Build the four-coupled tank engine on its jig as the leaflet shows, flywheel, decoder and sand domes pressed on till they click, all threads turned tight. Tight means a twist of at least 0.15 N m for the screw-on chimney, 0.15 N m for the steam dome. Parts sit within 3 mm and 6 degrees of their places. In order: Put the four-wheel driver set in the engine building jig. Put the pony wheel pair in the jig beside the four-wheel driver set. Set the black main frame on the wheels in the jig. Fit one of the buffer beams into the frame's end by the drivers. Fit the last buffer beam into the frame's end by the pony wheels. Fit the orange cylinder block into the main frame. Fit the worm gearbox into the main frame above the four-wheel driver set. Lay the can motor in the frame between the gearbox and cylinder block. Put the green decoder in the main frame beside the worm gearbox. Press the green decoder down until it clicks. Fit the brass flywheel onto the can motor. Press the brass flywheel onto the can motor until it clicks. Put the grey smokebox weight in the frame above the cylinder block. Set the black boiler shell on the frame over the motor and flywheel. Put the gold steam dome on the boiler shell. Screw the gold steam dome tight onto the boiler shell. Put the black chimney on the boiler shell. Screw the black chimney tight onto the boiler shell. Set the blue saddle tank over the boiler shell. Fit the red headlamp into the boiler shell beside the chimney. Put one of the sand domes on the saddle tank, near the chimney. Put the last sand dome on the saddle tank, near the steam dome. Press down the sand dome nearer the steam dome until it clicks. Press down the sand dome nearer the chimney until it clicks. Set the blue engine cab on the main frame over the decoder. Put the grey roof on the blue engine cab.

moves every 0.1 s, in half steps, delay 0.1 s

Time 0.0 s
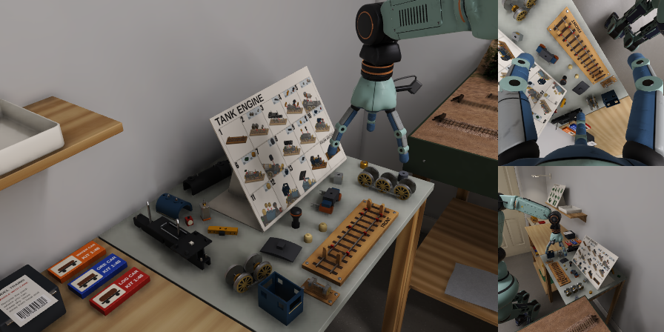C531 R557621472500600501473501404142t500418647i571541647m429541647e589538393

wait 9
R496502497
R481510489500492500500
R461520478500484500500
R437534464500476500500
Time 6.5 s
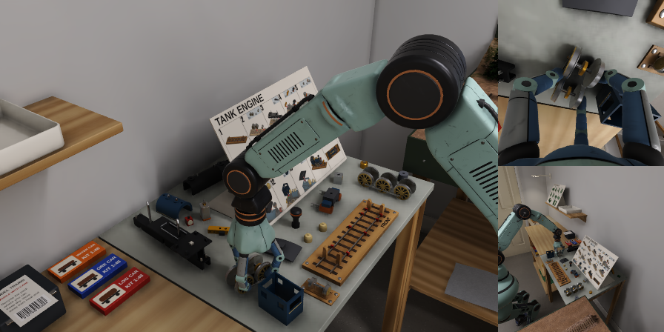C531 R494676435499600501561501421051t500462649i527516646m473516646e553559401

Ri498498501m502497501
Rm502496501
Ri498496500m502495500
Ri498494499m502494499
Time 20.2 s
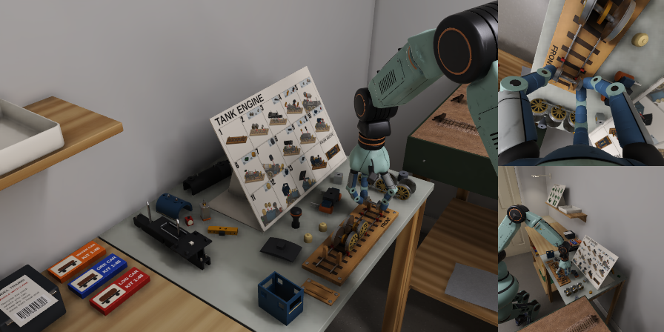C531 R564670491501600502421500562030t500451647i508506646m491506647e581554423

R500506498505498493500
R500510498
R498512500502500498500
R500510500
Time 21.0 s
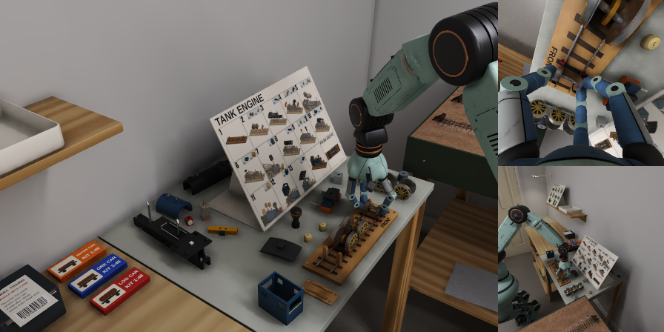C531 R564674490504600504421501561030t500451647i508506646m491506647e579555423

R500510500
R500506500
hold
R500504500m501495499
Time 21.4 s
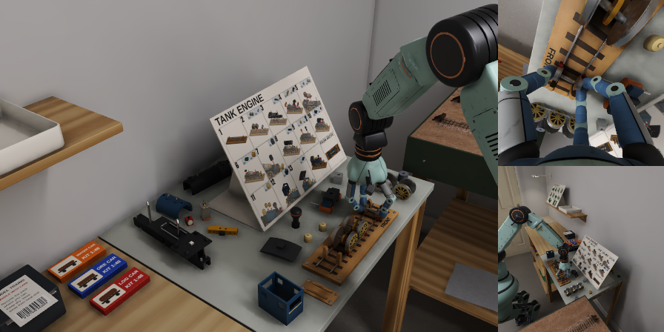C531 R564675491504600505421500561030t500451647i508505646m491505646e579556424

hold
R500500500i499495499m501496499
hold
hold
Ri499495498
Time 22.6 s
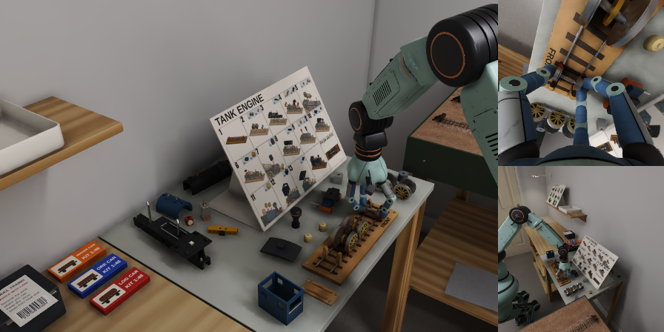C531 R564675490504600505421500561032t500449647i508506646m491506647e579556424

Rt500481500i534518500m468517499
Rt500480500i540521501m461521500
Rt500486499i531517500m470517499
Rt500498499m484509499
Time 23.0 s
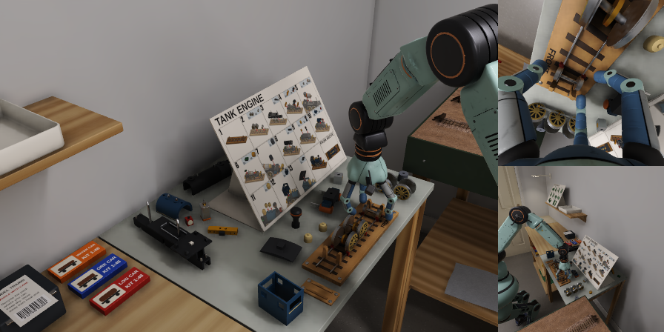C531 R564675490504600504421501561099t500429647i544525647m456525647e579556424

Rt500505499
Rt500508500
Rt500509500
R500494500t500509500
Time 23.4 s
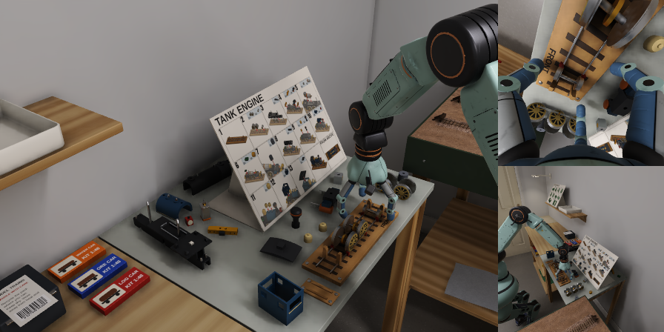C531 R564675490504600504421501561103t500435646i549528646m451528646e579556424

R500476500t500507500
R498458500500504500500
R489450494500514500500
R472452486500528502500
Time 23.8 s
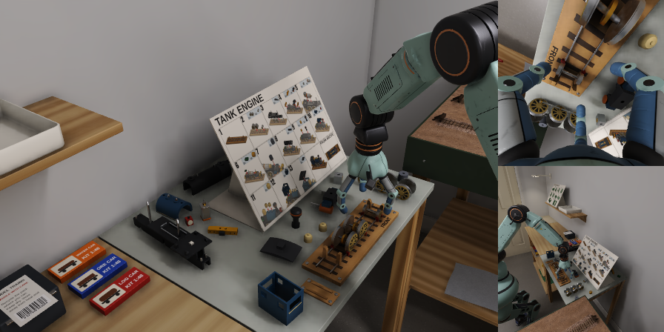C531 R564669490504600504423500563098t500443646i549528646m451528646e580553420

R442456467500546502500
R416466453500558502500
R403480447499562504500
R397492446501560504500
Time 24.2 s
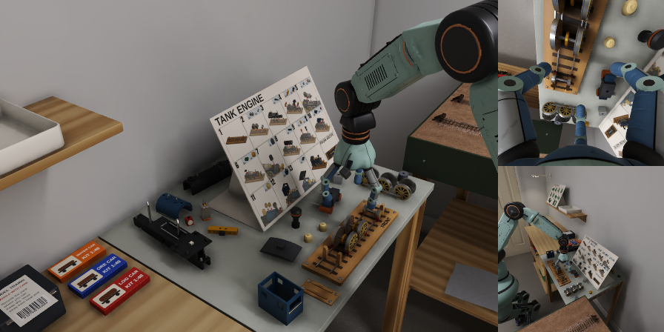C531 R549660482504600503450499587098t500443646i549528646m451528646e576550413

R395500444499558504500
R395504444499558504500
R395506444499558504500
R395506444499556504500
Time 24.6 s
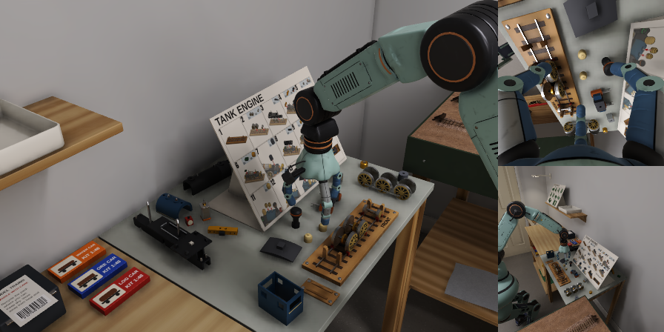C531 R526660470502600502493498600098t500443646i549528646m451528646e568552409

R395506444500556502500
R395508446500556502500
R395506446499556504500
R401506447499554504500
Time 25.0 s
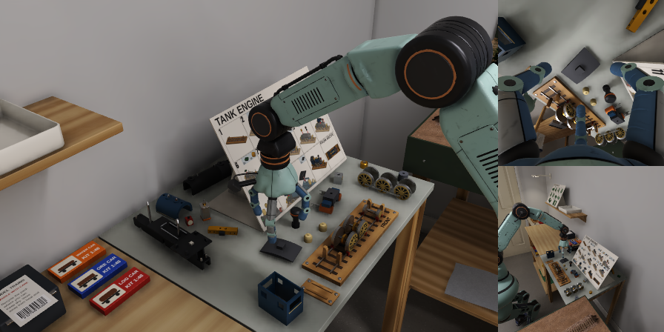C531 R502662458502600501534498594098t500443646i549528646m451528646e558558407

R412506452499548504500
R427504461500540502500
R447502474498528502500
R468502485498516502500
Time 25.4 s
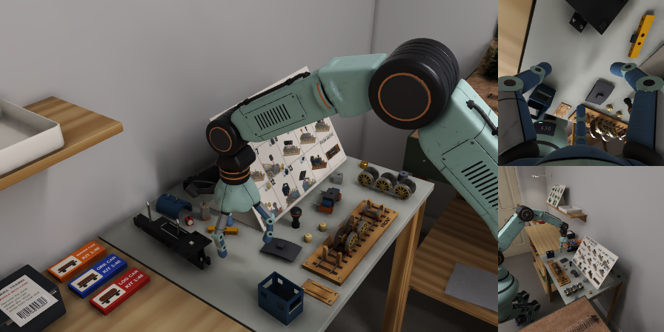C531 R483663447501600500565499576098t500443646i549528646m451528646e550564405

R487502494500508502500
R496500497
hold
hold
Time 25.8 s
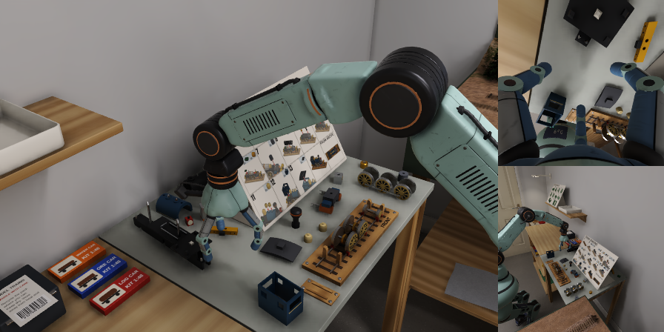C531 R481663446500600500568500574098t500443646i549528646m451528646e550565405

R500498502
R500486502e500486500
R500468500e500468500
R498458500e500456500
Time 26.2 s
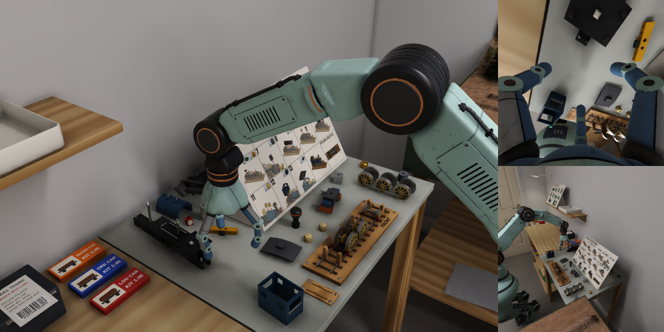C531 R481659447500600500568500574098t500443646i549528646m451528646e550561405

R498460500e498456502
R500470500e498462502
R502488500
hold
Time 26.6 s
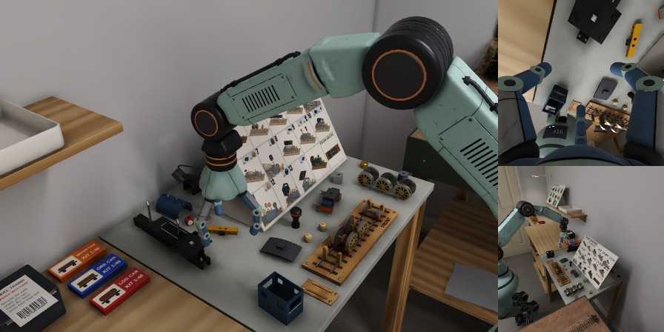C531 R481653447500600500568500574098t500443646i549528646m451528646e549554405

hold
hold
hold
R500500500
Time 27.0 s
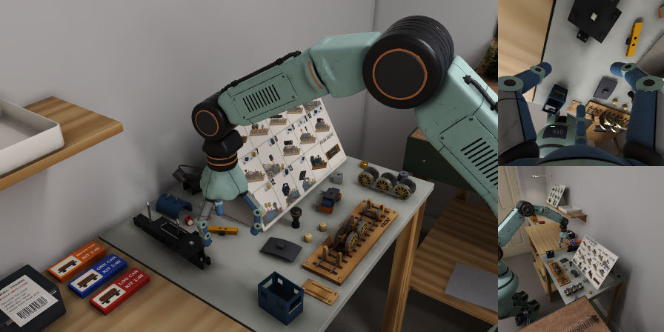C531 R481653447500600500568500574098t500443646i549528646m451528646e549554405

B502496500
B506490500
B511482500
B515475500
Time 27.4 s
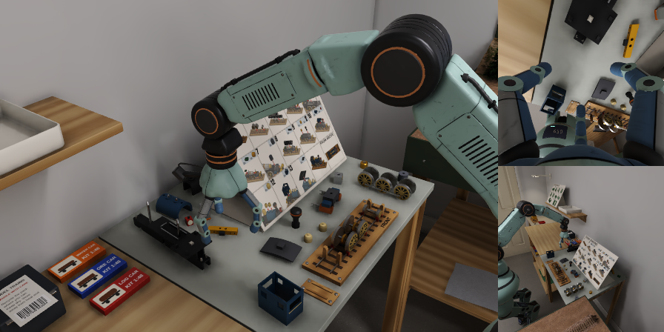C531 R480653451500600500568500574098t500443646i549528646m451528646e548554410

B517471500
B519469500
B519469500
B517471500
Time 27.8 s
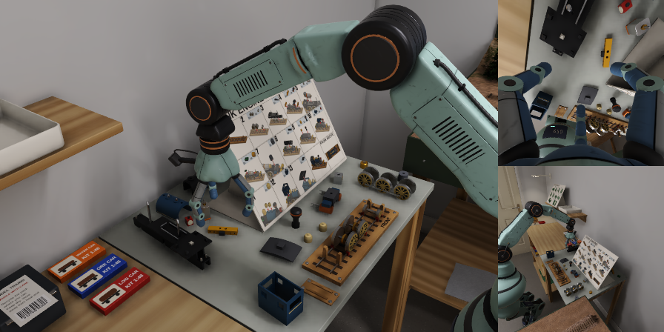C531 R476653466500600500568500574098t500443646i549528646m451528646e544554425

B514476500
B510482500
B506490500
hold
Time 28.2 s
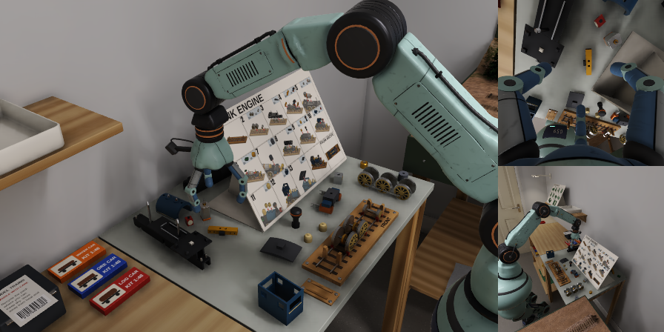C531 R474653476500600500568500574098t500443646i549528646m451528646e542554434

hold
hold
hold
hold
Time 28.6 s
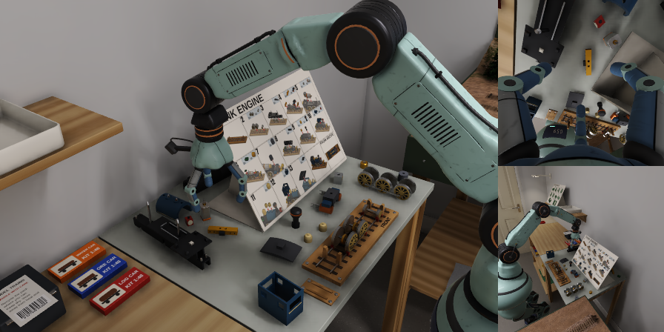C531 R474653475500600500568500574098t500443646i549528646m451528646e542554434

hold
hold
R480498497
R458498496
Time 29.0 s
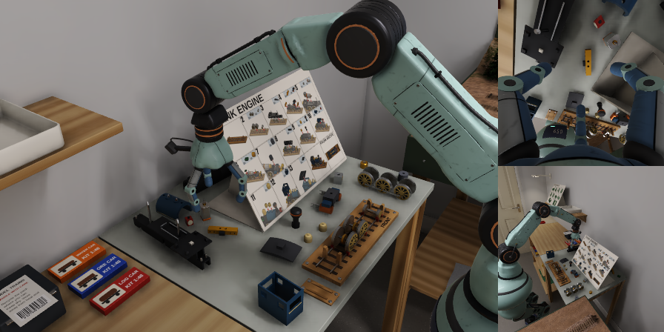C531 R472653475500600500567500574098t500443646i549528646m451528646e541555434

R434500494
R422500492500502502500
R428500493
R446500494
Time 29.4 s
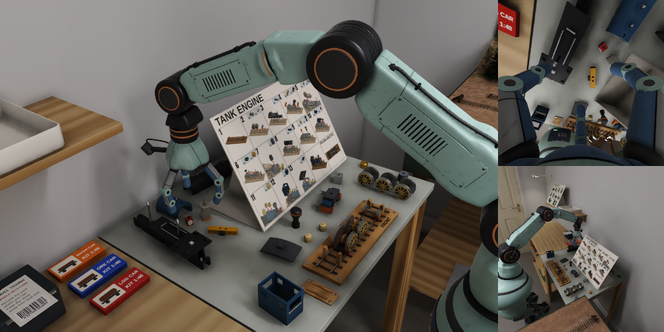C531 R457652474499600500568500573098t500443646i549528646m451528646e532566435

R468508495502500502500
R488514498
R498510500
hold
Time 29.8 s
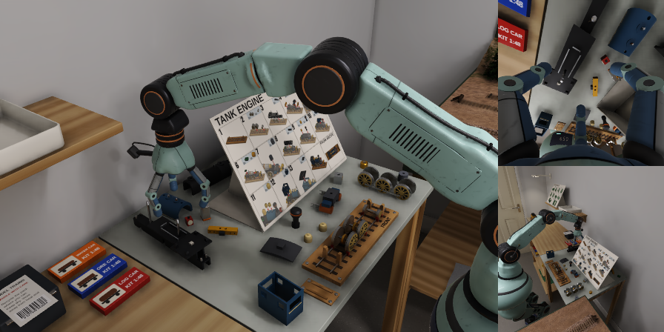C531 R453654473499600501568501573098t500443646i549528646m451528646e529570435

hold
R500500500
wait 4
Rt500492500i482489500m518490500
Ri486492503m514492503
Ri486492503m514492503
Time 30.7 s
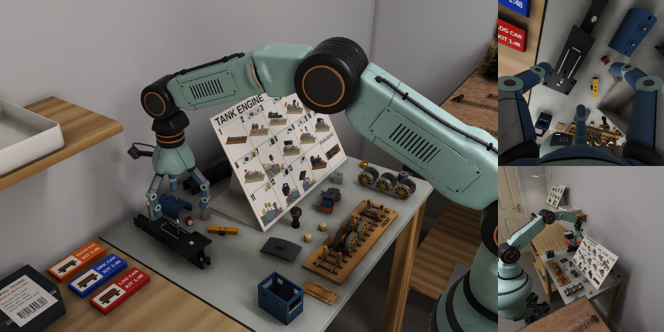C531 R453654473498600501568501573085t500437647i538522647m461522647e529570435

Ri487493502m513493502
Rt500499500i484491500m516491500
Ri483490498m517491498
Ri484491497m516491497
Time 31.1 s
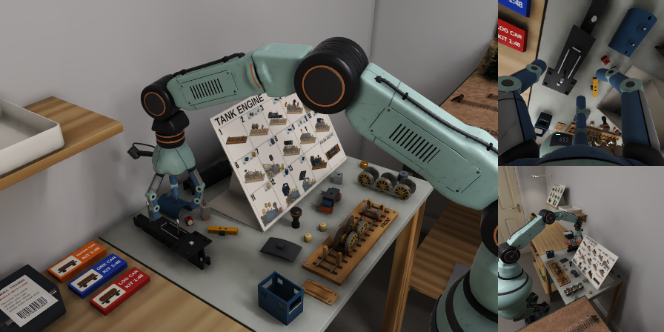C531 R453654473498600501568501573062t500435646i522513649m478513649e529570435

hold
hold
hold
hold
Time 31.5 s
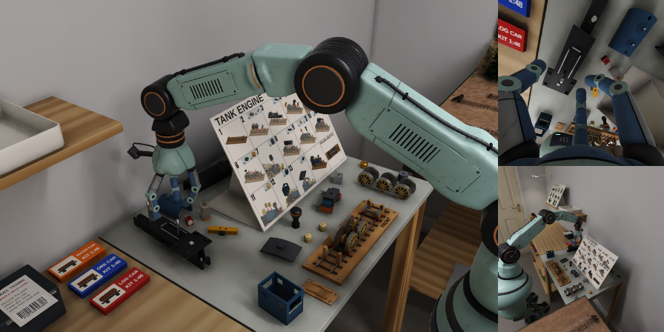C531 R453654473498600501568501573046t500435646i512507647m488507647e529570435

R500518500t500498500
R498536500498500498500
R498548498t500498500
R498552498
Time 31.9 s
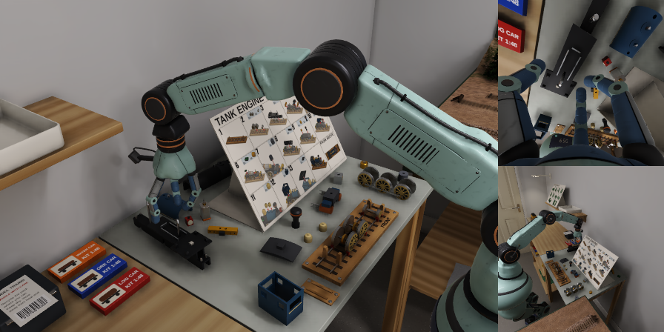C531 R453659473500600500568500573047t500433646i512507647m488507647e528573436

R500556498
R500552500
R500542500
R498530500
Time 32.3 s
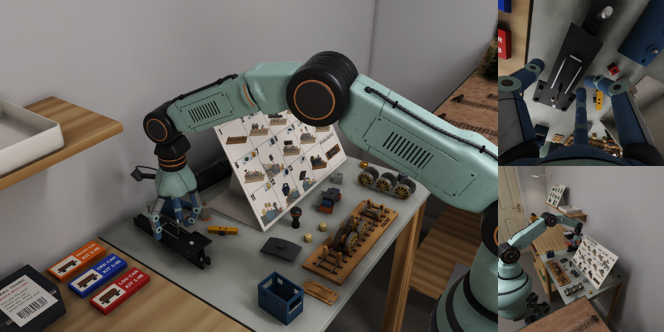C531 R453672473500600500568500573047t500433647i512507647m488507647e526577437

R497516495
R493504493
R493498495
hold
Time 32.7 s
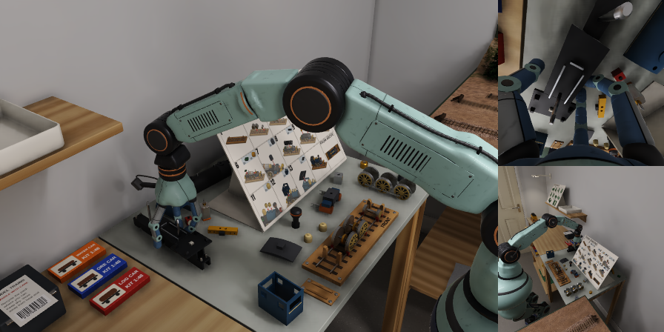C531 R452674472500600500568500573047t500433647i512508647m488508647e525579437

Ri500499500m500498500
Ri501498500
Ri501497500m501497500
Rm502496499
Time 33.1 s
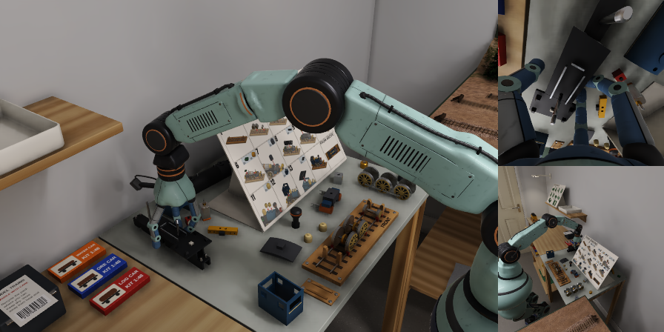C531 R452674472500600500568500573047t500433647i512507647m488507647e525579437

Rt500512501i500497499
hold
Rt500512501i499500499m501499499
Rt500512500i498502500m500502499
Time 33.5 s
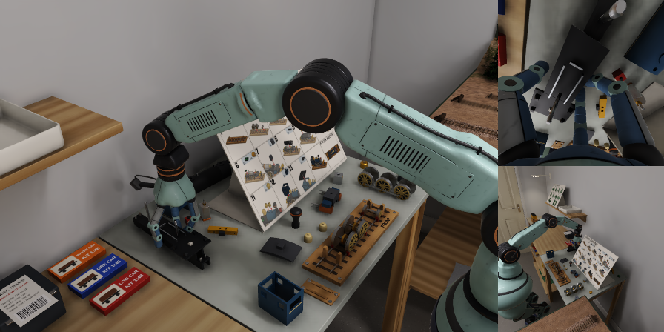C531 R452674472499600500568501573039t500443647i512505646m489505647e525579437

Rt500511499i498504500m499504499
Rt500512499i498504501m499505500
Rt500512499i499502501
Rt500512498i500498500m499498500
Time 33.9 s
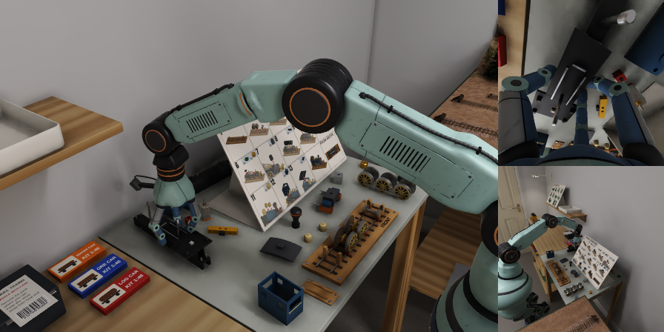C531 R451674472499600500568501573036t500454647i511511648m488512647e525579437

Rt500512498i501494499m500493500
Rt500512498i499493498m500493500
Rt500512498
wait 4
R502496498
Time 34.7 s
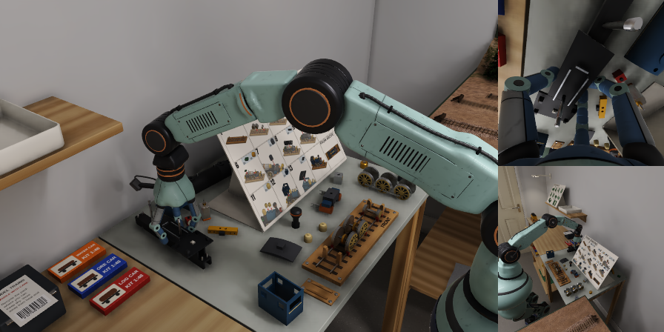C531 R452674472500600500568500573035t500456647i511511647m487511648e525579437

hold
hold
hold
R500480498500502500500
R501464492500506500500
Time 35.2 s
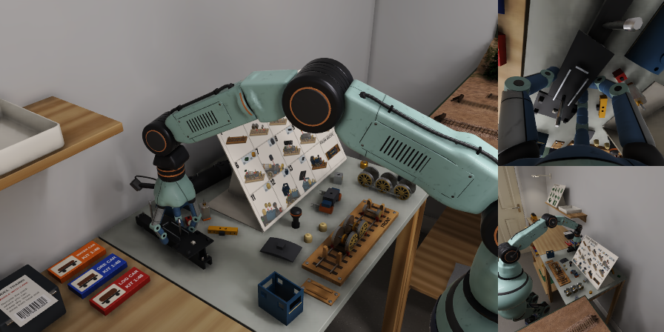C531 R452673471500600500569500573035t500456647i511511648m487511648e525578436

R506448475500514500500
R517436456500524500500
R533434444500530500500
R551448441500534500500
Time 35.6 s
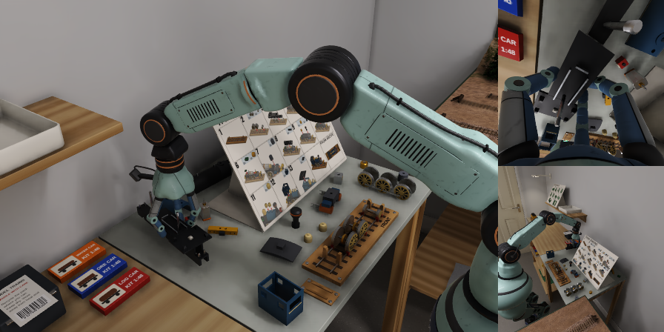C531 R454662465499600500578500563035t500456647i511511647m487511648e530566431

R571464444500536500500
R582476450498536500500
R586484454498534500500
R585486456498534500500
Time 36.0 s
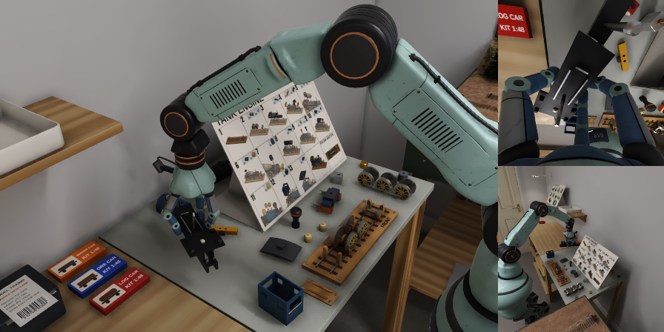C531 R470656453499600500592501540035t500456647i511511647m487511648e543549424

R589488459498534500500
R592488463500534498500
R595492474500534498500
R595494486498532500500
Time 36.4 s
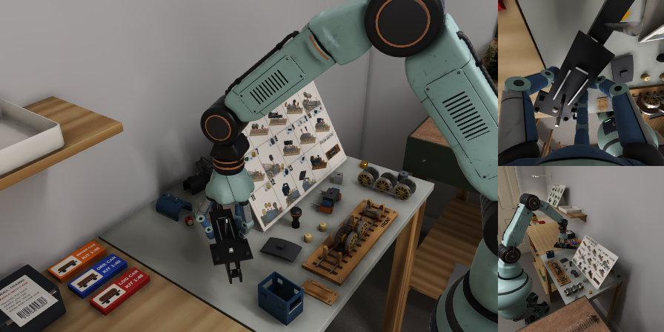C531 R489654444499600501599501515035t500456647i511511647m487511648e556538418

R595496502498530500500
R597496513500530498500
R594498520500530498500
R593498526498530500500
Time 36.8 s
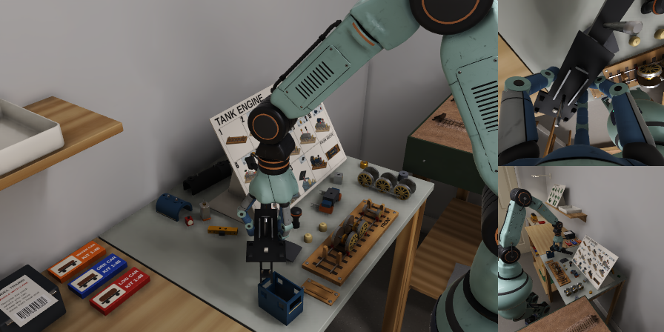C531 R510654445499600500600501491035t500456647i511511647m487511648e569531416

R592496532500530500500
R592494536500530498500
R590492536500530498500
R587492537500530500500
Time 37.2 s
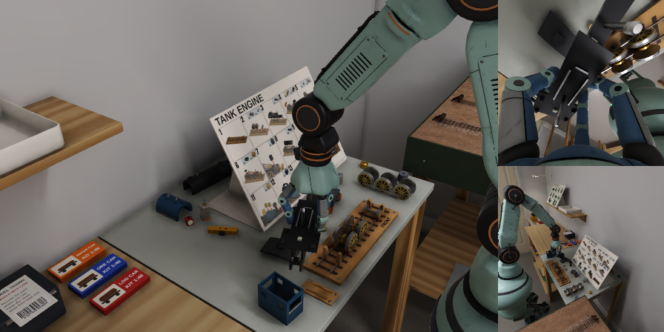C531 R531654452499600499595501469035t500456647i511511647m487512648e579528414

R583492537500532500500
R578492534500532498500
R563498528500530498500
R543506521500526498500
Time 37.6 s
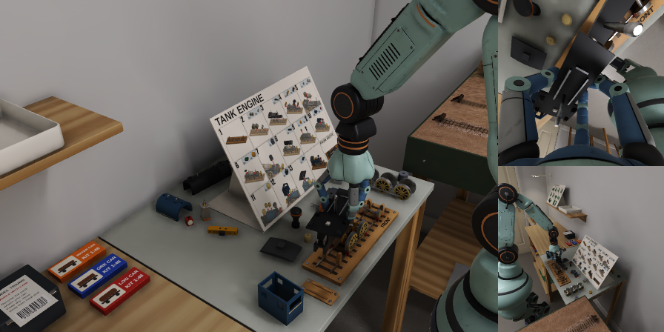C531 R549653459499600499585501447035t500456647i511511647m487512648e584526412

R522514513502516498500
R507518505
hold
R498500500500500500500
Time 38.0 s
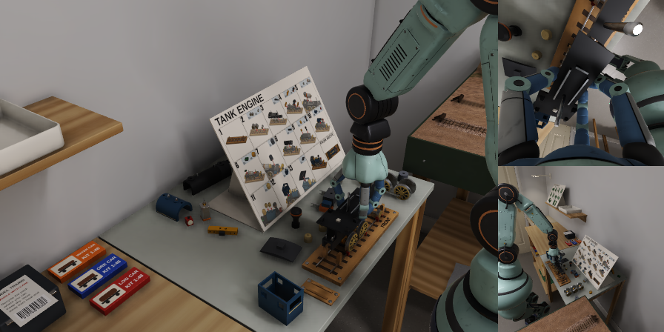C531 R553657461499600500579500439035t500456647i511511647m487512648e582527414

hold
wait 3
R500498500
hold
R500498500
